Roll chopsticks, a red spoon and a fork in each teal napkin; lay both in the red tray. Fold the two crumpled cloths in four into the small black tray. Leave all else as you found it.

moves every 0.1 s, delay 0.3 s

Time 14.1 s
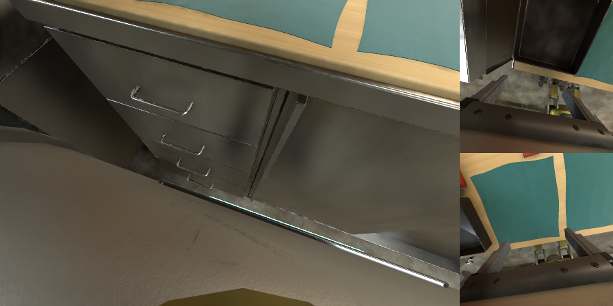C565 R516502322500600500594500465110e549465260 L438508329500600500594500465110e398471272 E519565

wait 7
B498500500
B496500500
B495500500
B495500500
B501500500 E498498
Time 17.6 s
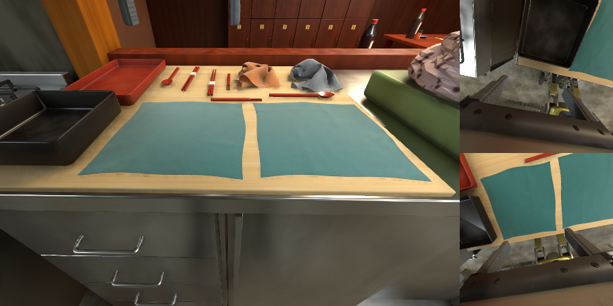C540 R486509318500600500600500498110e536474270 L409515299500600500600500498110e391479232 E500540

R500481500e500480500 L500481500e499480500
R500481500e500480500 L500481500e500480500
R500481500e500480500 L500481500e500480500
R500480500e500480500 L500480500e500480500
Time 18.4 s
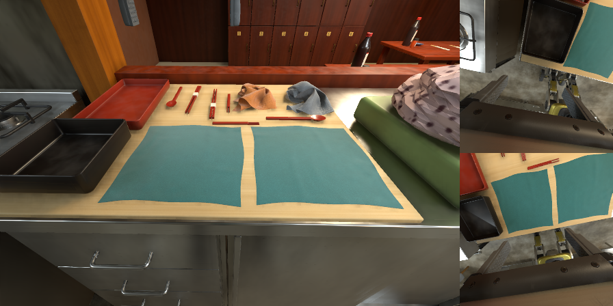C540 R486509318500600500600500498110e536473270 L409515299500600500600500498110e391478232 E500540

hold
hold
hold
hold
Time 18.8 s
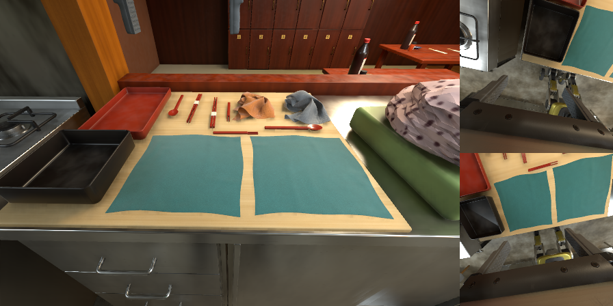C540 R486511318500600500600500498110e537474270 L409517299500600500600500498110e391480231 E500540

hold
R498500500500500501500
R495501499499501503500
R492502498498501505500
R488503498497501507500
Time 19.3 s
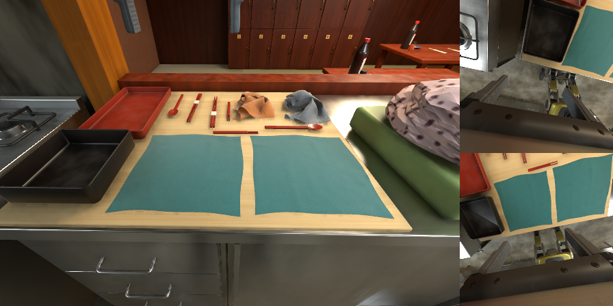C540 R485511318499600500600501498110e537474270 L409517299500600500600500498110e391480232 E500540

R484503497496502510500e502500501
R480502496495504513500e503499500
R477500494493505515500e505500502
R474499494492506517500e507502505
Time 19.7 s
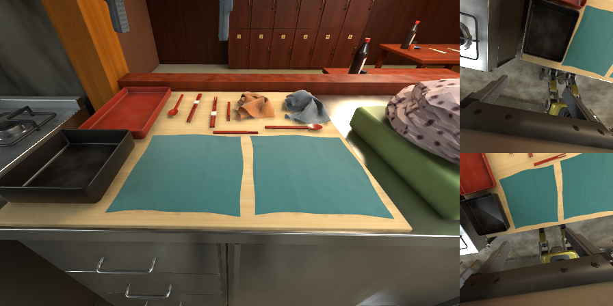C540 R480512317489599496599511496110e538475271 L409517299500600500600500498110e391480231 E500540

R471496495490508519500e508502505
R469492494488510521500e508502505
R468488495486512523500e509502505
R467483497484514524500e510503506
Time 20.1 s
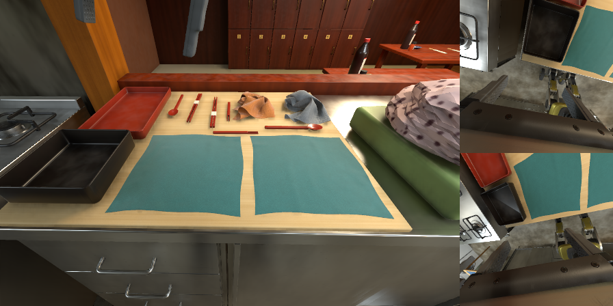C540 R467511314460590486591538481110e540475273 L409517299500600500600500498110e391480231 E500540

R468478502482516524500e510503506
R471474506479519525500e511503507
R475470512476521525500e513504507
R480467519473523525500e512504507
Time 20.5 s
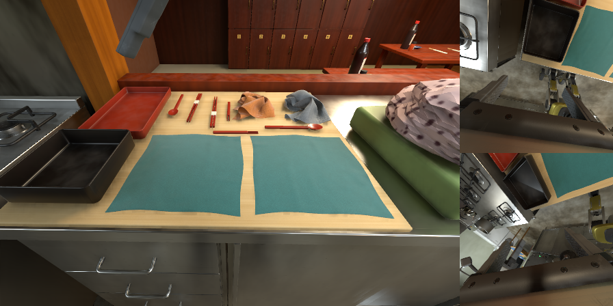C540 R453504314427566480566558451110e544476275 L409517299500600500600500498110e391480231 E500540

R486467528470525524500e512504507
R493470536467526523500e513505507
R501475544464528523500e514506508
R509483552461529521500e514506508
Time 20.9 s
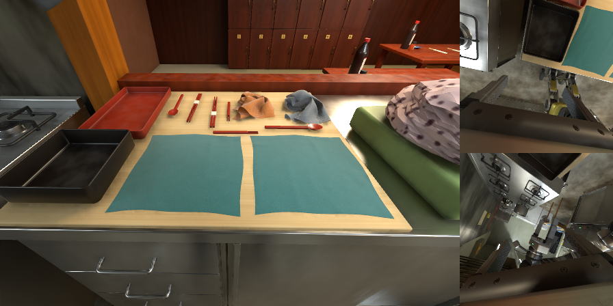C540 R446490324404527491521545413110e549478278 L409517299500600500600500498110e391480232 E500540

R517493558458530520500e514507508
R526506563456532519500e514508508
R535521565454533517500e514509508
R542532562454533515500
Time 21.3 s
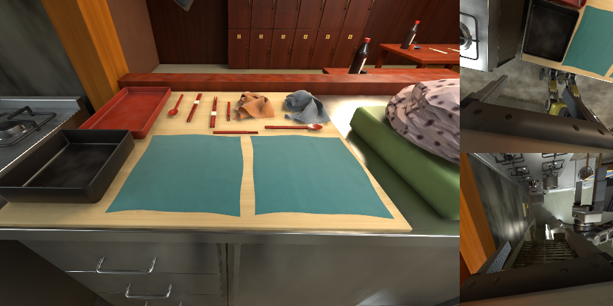C540 R450484344403502522478496403110e555481281 L409517299500600500600500498110e391480232 E500540

R545541556456532512500e513512510
R548545549460531509500e508511508
R549544541464530506500e507511508
R551543535468529504500e507513510
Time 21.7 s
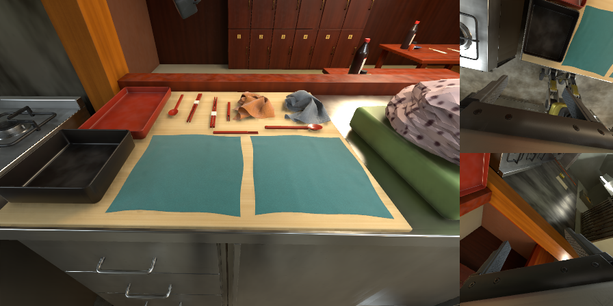C540 R467497369423510563448433448110e561485285 L409517299500600500600500498110e391480231 E500540

R552542528470527502500e506514510
R552540521472526500500e504515510
R551537514474524499500e504515509
R551535508476523499500e504515509
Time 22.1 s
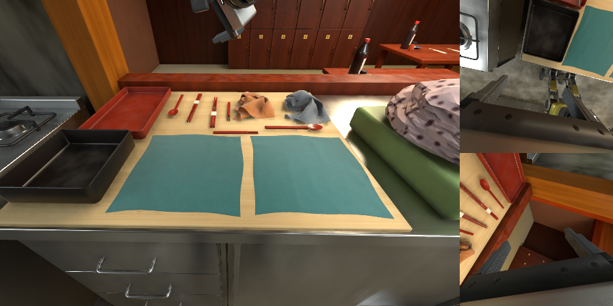C540 R492518385456545577446417517110e565491289 L409517299500600500600500498110e391480231 E500540

R549534503476522499500e503515508
R547533497476521499500e503515507
R543532491477519499500e503513506
R540529486478518499500e503513506
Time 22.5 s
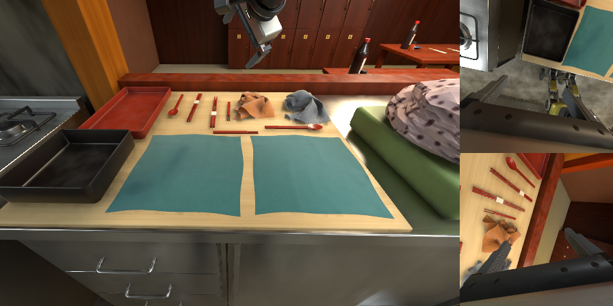C540 R514533387480572566460432562110e567498292 L409517299500600500600500498110e391480231 E500540

R536526483479516499500e503513506
R532523481479514500500e502512505
R528521480480513500500e501511505
R525518480482512499500e502511504
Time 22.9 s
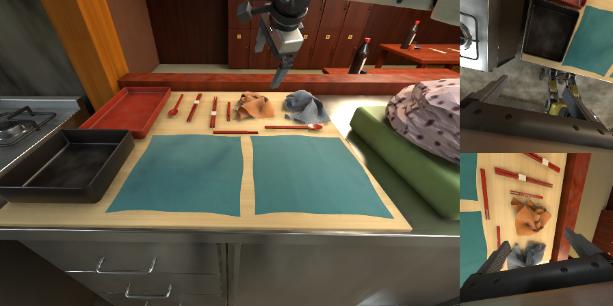C540 R529544382494589546477454586110e568503295 L409517299500600500600500498110e391480232 E500540

R521514481484510499500e502510503
R518512482486508500500
R515509483487507500500
R513507485489506500500
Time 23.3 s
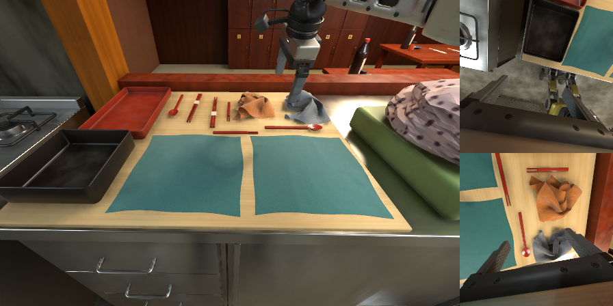C540 R540553372499598518495482598110e569508297 L409517299500600500600500498110e391480231 E500540

R509505488491505499500
R507504491493504500500
R504503494496502500500
R503501497498501500500
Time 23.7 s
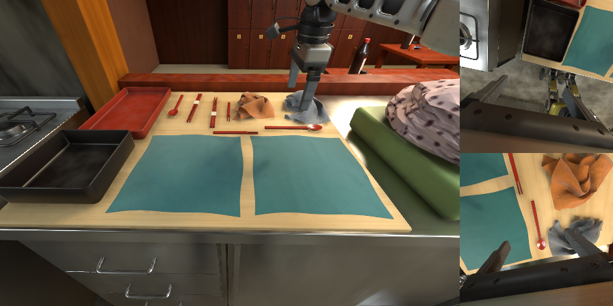C540 R545555366500600503504497600110e570510297 L409517299500600500600500498110e391480231 E500540

hold
hold
hold
hold
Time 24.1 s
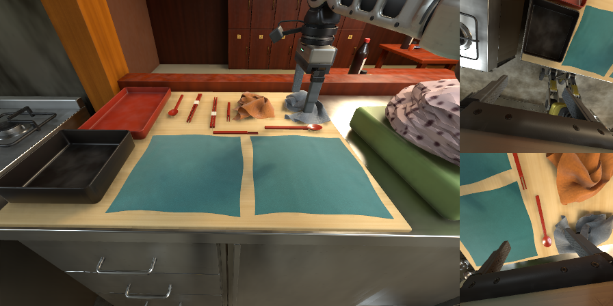C540 R546556365500600500505500600110e570511298 L409517299500600500600500498110e391480231 E500540

L498500499501499499500
L496499499501498499500
L494499499502497498500
L493498499503495497500
L491498498504494496500
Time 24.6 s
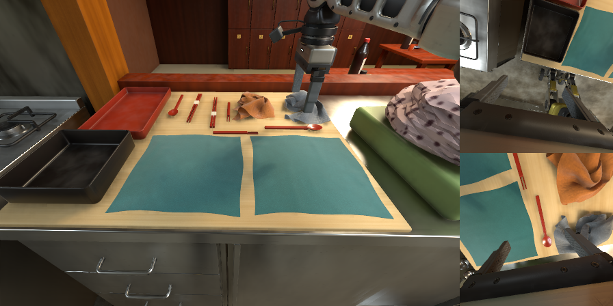C540 R546556365500600500505500600110e570511298 L408517299501600501600499500110e390480231 E500540

L489499497505493495500
L487499497505492494500
L486499497505491493500
L485500497506490492500
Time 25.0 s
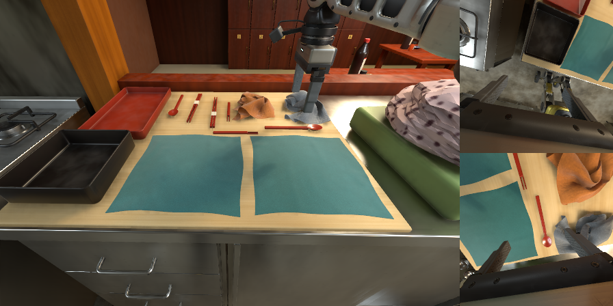C540 R546556365500600500505500600110e570511298 L404517298508599508599491509110e387484227 E500540

L485501497506490491500
L485502498506490490500
L486504500506489489500
L487505501506489488500
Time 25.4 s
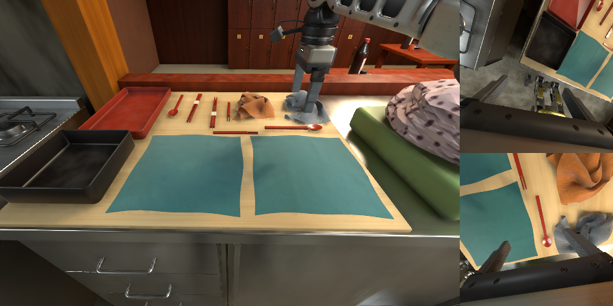C540 R546556365500600500505500600110e570511298 L398517297519597518595477522110e381492222 E500540

L488506502506490487500
L490506505506491487500
L493507508505491486500e488530500
R500501500 L496507510504492485500e488532504
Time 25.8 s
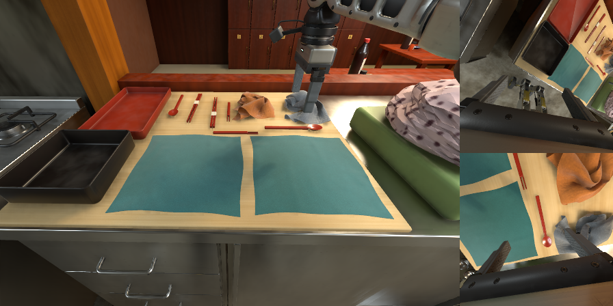C540 R546556365500600500505500600110e570511298 L393518297531590529586460532110e376503218 E500540

L499507513504494485500e489532508
L503505516504495485500e490531512
L508504519503496486500e491530517
L513501522502497486500e493526521
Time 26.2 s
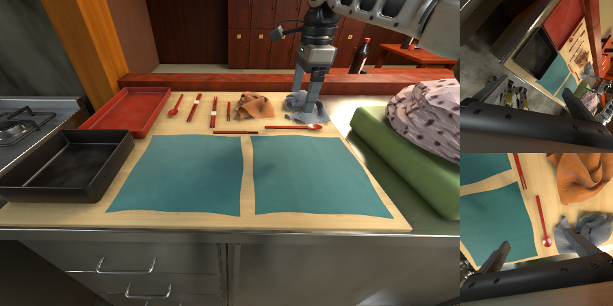C540 R546556365500600500505500600110e570511298 L391521303548578540568438538110e371515219 E500540

L518498524502499487500e494523527
L522495525501500488500e496520528
L526491525501501489500
L530488524500502491500e502510533
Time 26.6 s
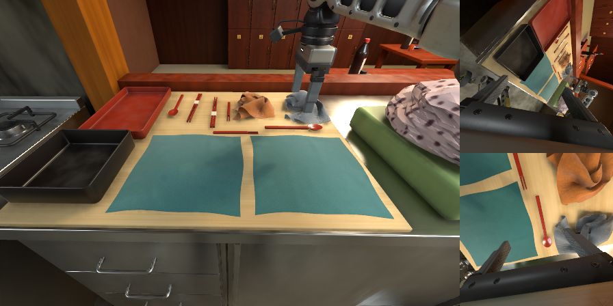C540 R546556365500600500505500600110e570511298 L397521312561565544553424538110e368527228 E500540

Re500499500 L533484524500502493500e503503535
L537480523500502495500e506497534
L541475521500503496500e508491534
L543475518500503498500e509486532
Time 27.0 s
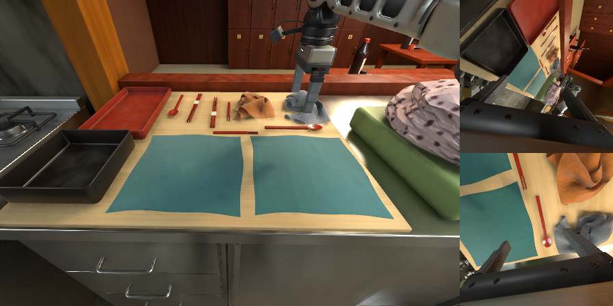C540 R546556365500600500505500600110e570511297 L409518321570558542545419538110e368532242 E500540

L545476516501504501500e512479532
L550479517501505504500e516475534
L555485520501506507500e520469533
L556496522501507511500e524466531
